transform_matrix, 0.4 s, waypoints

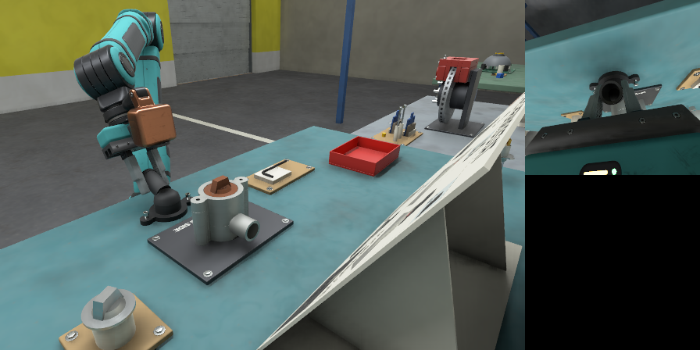R 373 -56 887, 48 14 -87, -28 96 0, 32. Camera 958 -187 1165, -76 49 -42, 55 84 0
matrix: -0.832 -0.277 0.480 0.373 -0.241 0.961 0.136 -0.056 -0.499 -0.003 -0.866 0.887; gripper: 0.032

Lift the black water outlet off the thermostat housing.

matrix: -0.833 -0.276 0.480 0.372 -0.240 0.961 0.138 -0.058 -0.499 0.000 -0.866 0.889; gripper: 0.052
